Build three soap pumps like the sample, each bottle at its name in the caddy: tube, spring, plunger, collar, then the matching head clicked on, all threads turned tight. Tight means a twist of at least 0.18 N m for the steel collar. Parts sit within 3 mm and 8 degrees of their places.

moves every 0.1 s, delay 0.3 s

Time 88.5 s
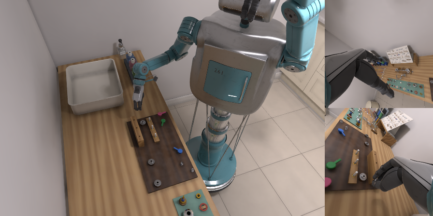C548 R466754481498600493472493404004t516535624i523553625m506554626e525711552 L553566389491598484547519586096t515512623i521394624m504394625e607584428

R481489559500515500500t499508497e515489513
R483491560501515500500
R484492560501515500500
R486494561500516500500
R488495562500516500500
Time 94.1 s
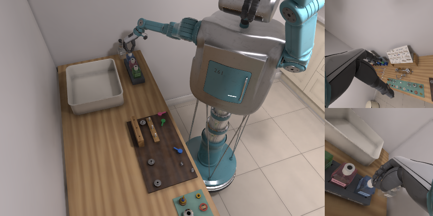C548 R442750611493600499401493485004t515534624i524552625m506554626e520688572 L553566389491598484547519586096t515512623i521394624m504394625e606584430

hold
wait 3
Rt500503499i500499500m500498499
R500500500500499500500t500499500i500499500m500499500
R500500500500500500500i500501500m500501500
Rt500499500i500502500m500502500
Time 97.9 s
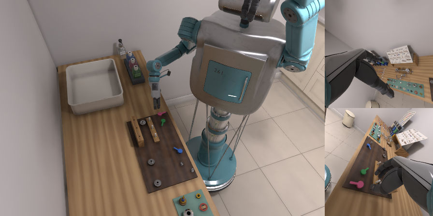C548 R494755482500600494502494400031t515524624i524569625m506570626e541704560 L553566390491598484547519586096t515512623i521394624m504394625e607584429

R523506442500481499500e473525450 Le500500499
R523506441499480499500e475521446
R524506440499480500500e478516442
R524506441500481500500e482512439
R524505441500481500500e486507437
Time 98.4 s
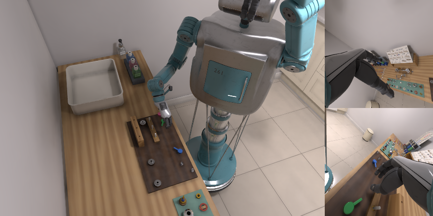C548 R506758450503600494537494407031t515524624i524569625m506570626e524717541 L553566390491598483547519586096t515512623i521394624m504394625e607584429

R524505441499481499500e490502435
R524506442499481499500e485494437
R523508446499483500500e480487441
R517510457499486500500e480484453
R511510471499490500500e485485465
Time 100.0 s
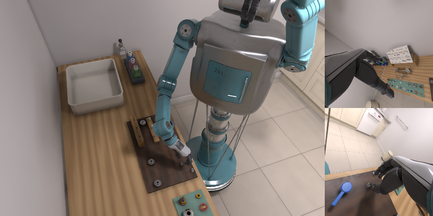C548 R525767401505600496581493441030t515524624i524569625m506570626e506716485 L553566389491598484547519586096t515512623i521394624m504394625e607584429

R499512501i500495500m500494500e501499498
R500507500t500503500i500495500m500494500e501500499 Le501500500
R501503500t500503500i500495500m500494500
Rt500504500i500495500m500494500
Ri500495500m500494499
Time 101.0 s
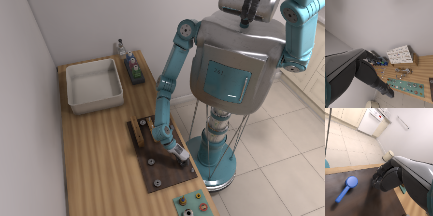C548 R525775401506600496581492442006t516533625i524554626m506554626e505715484 L553566389491598484547519586096t515512623i521394624m504394625e607584429

R498491505t500508498i500497499m500496498
R495483513t500507498
R488480528m499495498
R482481542i499497499
R479483551t500508498
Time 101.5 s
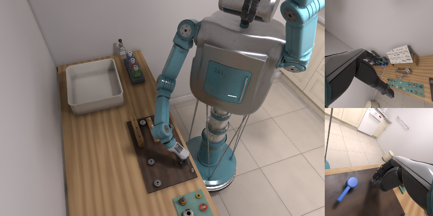C548 R524772404506600495581493442004t516535624i524553625m507554625e503716487 L553566389491598484547519586096t515512623i521394624m504394625e607584429

R477485555501500500500t500509497i499496498m500494497
R477485557
R477485557
R477486556
R477486556t499509497i499497499e487474554
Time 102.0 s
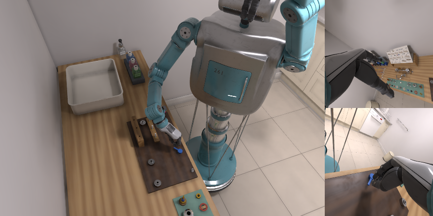C548 R515763427506600496581493442003t516535624i524553625m506553625e495715508 L553566389491598484547519586096t515512623i521394624m504394625e607584429

R477486556e490469553
R477486556e493465551
R477486556e500465548
R476487556e506466545
R476488556e513469542
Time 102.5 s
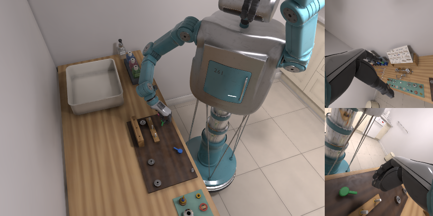C548 R503755457506600496581493442003t516535624i524553625m507553625e487702538 L553566389491598484547519586096t515512623i521394624m504394625e607584429

R476489557
R476491557
R476492557e534495526
R475493558e541512517
R476495559e534509512
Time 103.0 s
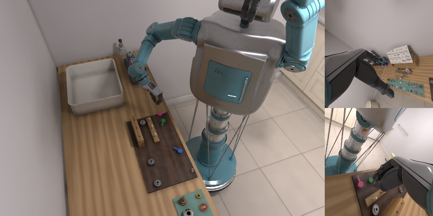C548 R491748488506600496581493442003t516535624i524553625m507553625e492685561 L553566389491598484547519586096t515512623i521394624m504394625e607584429

R477496559501501500500e521497511 Le499500502
R477497557501504500500e514492510
R480499550501515500500e523504506 Le499501502
R484500542501527499500e530510504
R487501538501533499500
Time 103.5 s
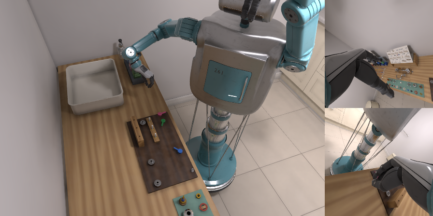C548 R479744518506600495581493441003t516535624i524553625m507553625e508684571 L553566389491598484547519586096t515512623i521394624m504394625e607584429

R486500537501534500500e528509501
R486500537500534500500e526514497
R486500536500534500500
R486500536501533500500
R486499536501533500500e516507497
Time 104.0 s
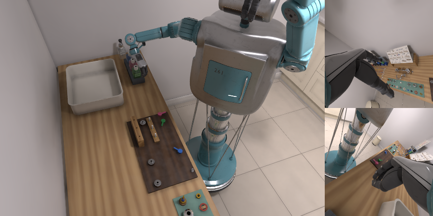C548 R470743540503600493541492409003t516535624i524553625m507553625e522686573 L553566389491598484547519586096t515512623i521394624m504394625e607584428

R486499536501533500500t499508498i499498500e514512493
R486500535500533500500t499509497i499497499m499494497
R486500535500533501500
R486499536501533501500
R486499536501534500500
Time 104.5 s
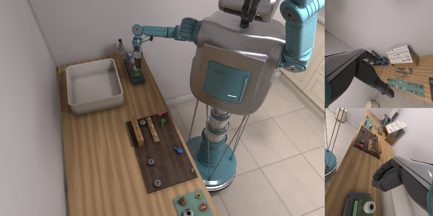C548 R463743560500600493481493402003t516535624i524553625m507553625e531691571 L553566389491598484547519586096t515512623i521394624m504394625e607584430

R485499535500534500500
R485501535500533500500
R486502534501532500500
R487505530501530500500
R490508524501526501500
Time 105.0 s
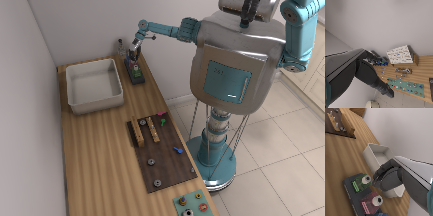C548 R455743579495600494427493432003t516535624i524553625m506553625e536693570 L553566389491598484547519586096t515512623i521394624m504394625e607584429

R494506514501515501500
hold
Rt499508498i499498500
R500500499500500500500t499506499i500499500m500495498
hold
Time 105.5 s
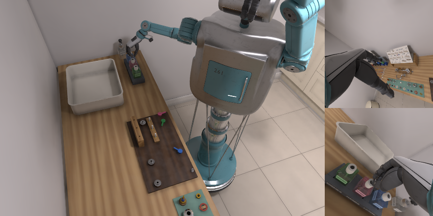C548 R450745592493600497405493468003t516535624i524553625m506553625e537695569 L553566389491598484547519586096t515512623i521394624m504394625e607584429

hold
hold
R498505499
R497509498501500500500
R497508499
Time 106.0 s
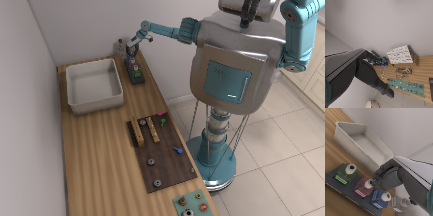C548 R450745591493600497405493468004t516535624i524553625m506553626e537695569 L553566389491598484547519586096t515512623i521394624m504394625e607584429

R499505500
R500504500
R500505500
R500504500
R500503500
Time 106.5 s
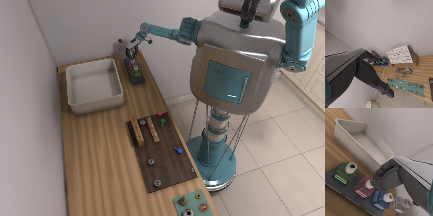C548 R449748591493600498405493468004t516535624i524553625m506553626e536696568 L553566389491598484547519586096t515512623i521394624m504394625e607584429

Rt499508497
R500503499t499509497i499498499m499494497
Rt499510497
Rt499510497
Rm500494497
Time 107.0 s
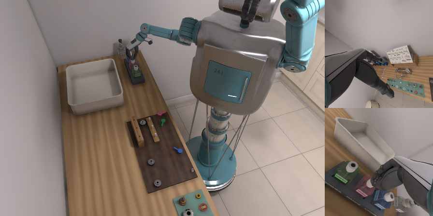C548 R449749591493600498405493468003t516535624i524553625m506553626e535696568 L553566389491598484547519586096t515512623i521394624m504394625e607584429

Ri499497499
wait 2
R500502500500499499500t500505499i500499500m500497499
Rt500501500i501500500m499500500
Rt500499500i500501500m500501500
R500501499t500499500i500502500m500502500
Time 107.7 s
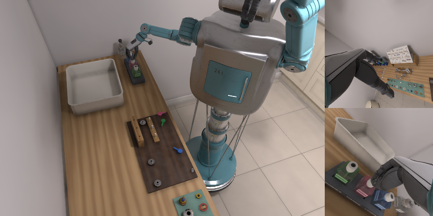C548 R449750591493600498405493468003t515536624i524553625m506553625e535696568 L553566389491598484547519586096t515512623i521394624m504394625e607584429

R500500499500501500500t500498500i500503500m500502500
R500500500t500497500i500503500m500503500
Rt500492500i500510500m500512500
R500498499t500490500i499512500m500514500
R501488496500499500500t500493500
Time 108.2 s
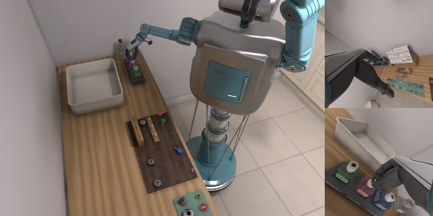C548 R449750591494600498405494468007t515533624i524556625m506555626e535696568 L553566389491598484547519586096t515512623i521394624m504394625e607584429

R505479491500496500500t500497500i500506500m501505500
R511482478500485500500
R516492466499473500500i500501500
R518499461499468500500
R519503460500466500500
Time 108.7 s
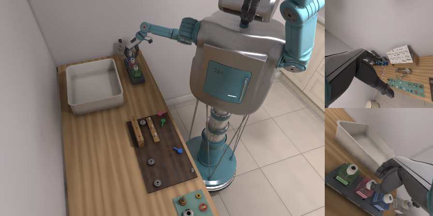C548 R450745589494600498406494466030t515524624i524568625m506569626e537695569 L553566389491598484547519586096t515512623i521394624m504394625e607584430

R519504459500466500500
R519504459499466499500
R519505459499466499500
R519505459499466499500
R518505459499466500500
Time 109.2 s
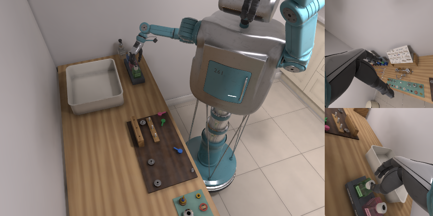C548 R459744569495600496438494422031t515524624i524569625m507569626e540694569 L553566389491598484547519586096t515512623i521394624m504394625e607584429

R518505459500466500500
R518505459500466500500
R518504459500466499500
R518504460500467499500
R519504459499468499500
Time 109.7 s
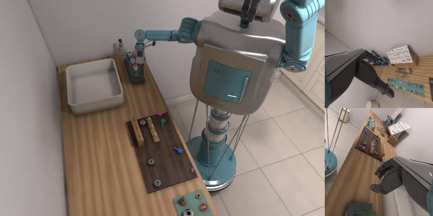C548 R469747547499600494496494400031t515524624i524569625m507569626e536694569 L553566389491598484547519586096t515512623i521394624m504394625e607584429

R520505457499471500500
R521505455500476500500
R522505451500486500500
R524506446
R526506444
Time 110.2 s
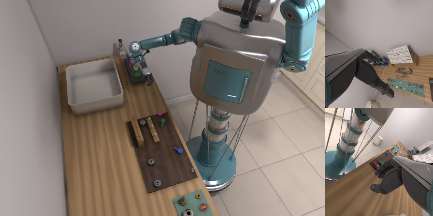C548 R479749524503600495553494416031t515524624i524569625m507569626e527696568 L553566389491598484547519586096t515512623i521394624m504394625e607584429

R527506444e501521479
R526506444e500522475 Le501500498
R526506444e498522472
R526506443e497522469
R526506444e498522466
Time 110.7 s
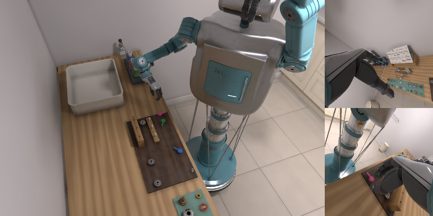C548 R492752496504600496563494423031t515524624i524569625m507569626e524704560 L553566389491598484547519586096t515512623i521394624m504394625e606584430

R526506444e499521463
R526506444e501520459
R526506444e502519457
R526506444e501515456 Le500500500
R526506444e494510459
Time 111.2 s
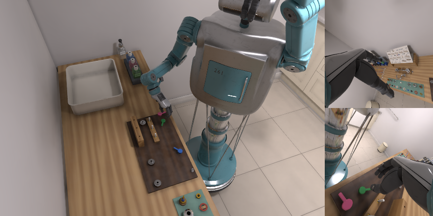C548 R505756465504600496563494423031t515524624i524569625m507569626e523716543 L553566389491598484547519586096t515512623i521394624m504394625e607584429

R526505443e488506460
R526506444e485503459
R526506444e485500457
R526506444e485497454
R526506444499500499500e485494452
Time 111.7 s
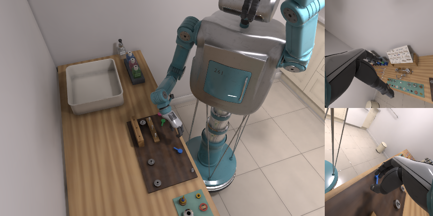C548 R519759435504600496563494423031t515524624i524569625m507569626e520723520 L553566389491598484547519586096t515512623i521394624m504394625e607584429

R525508447e486490452
R523509450e488487453
R518511460e490486461
R513512472e497490472
R506508487e501495487
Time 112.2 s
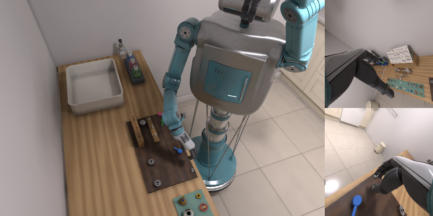C548 R533763405504600496564494423031t515524624i524569625m507569626e512721494 L553566389491598484547519586096t515512623i521394624m504394625e607584429

R502503496
hold
hold
hold
hold
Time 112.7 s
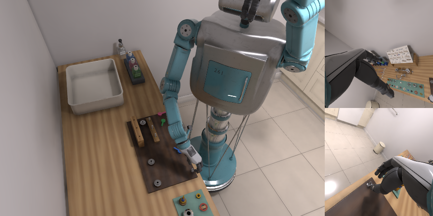C548 R538767392504600495563494423031t515524624i524569625m507569626e510716481 L553566389491598484547519586096t515512623i521394624m504394625e607584429

hold
R500508501t500506500i500495500m500494500
R500516501
R500518501i500495500m500494500
R500515501t500505500i500495500m500494500
R500511501t500504500i500495500m500494500
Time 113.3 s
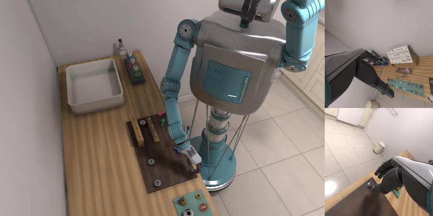C548 R538769392505600495563493423025t515526625i524567625m507566626e510716482 L553566389491598484547519586096t515512623i521394624m504394625e607584429

R500507500t500504500i500495500m500494500
Rt500505500i500495500m500494500
R500501500t500505500i500495500m500494500
Rt500503500i500495500m500494500
Rt500500499i500494500m500499499
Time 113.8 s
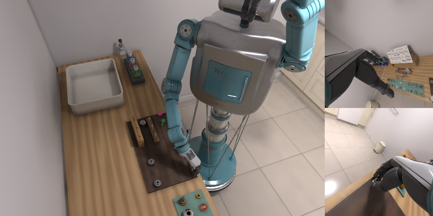C548 R538775392505600495563493423010t515533625i524560625m507557626e512717481 L553566389491598484547519586096t515512623i521394624m504394625e607584429

Ri500494500
Rt500507498i499499499m499496498
Rt500512497i499499498m499493498
R500498501
R497491506t500509498i499498499
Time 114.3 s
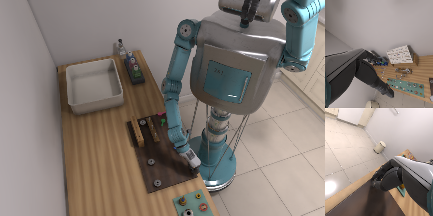C548 R538775392505600495563493423006t515533624i524553626m507555626e512717481 L553566389491598484547519586096t515512623i521394624m504394625e607584429

R493485514i499497499e486502516
R486484529e478502530
R480486543
R475488552t500510497i499496498m499493496
R474490556t500511496m499492496
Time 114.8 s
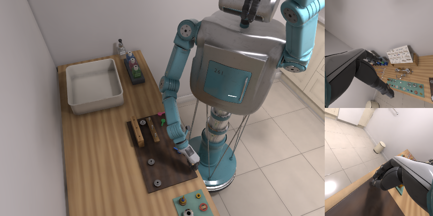C548 R536771396504600495563493423004t516536625i523555625m507554627e509717485 L553566389491598484547519586096t515512623i521394624m504394625e607584429

R473491557i499496498
R473491557
R473491556
R473492556
R473492556
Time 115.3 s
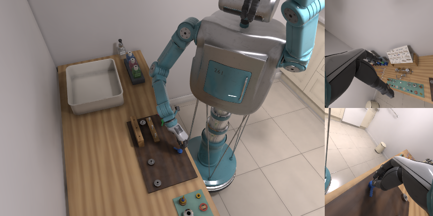C548 R523765425504600494563493423003t516536624i523554625m506554626e496715512 L553566389491598484547519586096t515512623i521394624m504394625e607584428

R473492557e479455550
R473492557
R474492555
R477493547
R481494540e485449515
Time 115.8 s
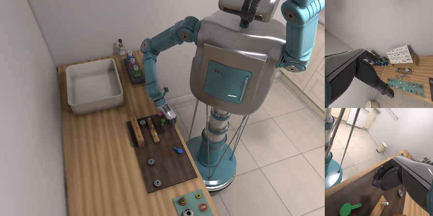C548 R509760456505600494563493423003t516536624i523554625m506554626e484697541 L553566389491598484547519586096t515512623i521394624m504394625e607584428

R483495536e497463517
R482495539e522486532
R479494546e547505546 Le500500500
R475493552t499511497e561515546
R473492556e563518536
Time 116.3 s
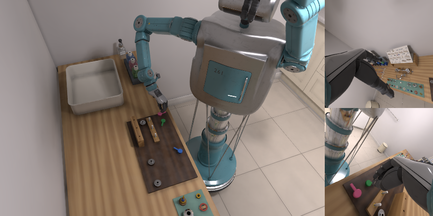C548 R499756479505600494563493423003t516536624i523554625m506554626e476669554 L553566389491598484547519586096t515512623i521394624m504394625e607584429

R474493555501505500500e561519525
R478494550501513500500e559519517 Le499500501
R481495544501521500500e558522509
R483495540501528500500e559526501
R484496536501533500500e557527494
